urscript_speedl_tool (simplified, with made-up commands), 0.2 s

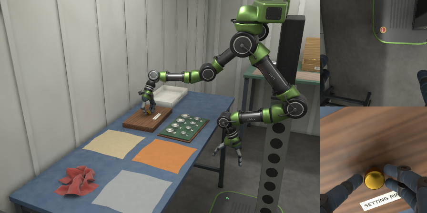R -86 771 1810, 2 100 3, 64 -4 76, 31, tips 0 -25 145, 12 23 147, -12 24 147. L 361 886 1410, -15 98 14, 86 20 -46, 126, tips 0 75 145, 12 -74 147, -12 -74 147. Base. Camera 1690, 0 38 93, 100 1 0

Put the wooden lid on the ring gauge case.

right: speedl(in_tool([0.000, 0.000, 0.000, 0.00, 0.00, 0.00]), a=5)
right: rq_move(224)
right: set_thumb([0.000, 0.012, 0.000])
right: set_index([0.000, -0.018, 0.000])
right: set_middle([0.000, -0.014, 0.000])
left: speedl(in_tool([0.000, 0.000, 0.000, 0.00, 0.00, 0.00]), a=5)
left: rq_move(0)
left: set_thumb([0.000, 0.000, 0.000])
left: set_index([0.000, 0.000, 0.000])
left: set_middle([0.000, 0.000, 0.000])
set_base([0.000, 0.000, 0.00])
